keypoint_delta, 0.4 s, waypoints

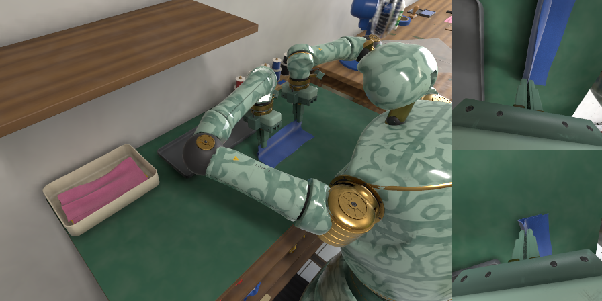R 248 624 813, 12 99 -11, 68 -16 -71, 3. L 114 624 683, 10 99 -11, 68 -15 -72, 3. Base. Camera 1480, 0 69 72, 100 0 0

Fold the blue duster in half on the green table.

R483522518500500500506497493 L485519516504499496498501502 B500500500
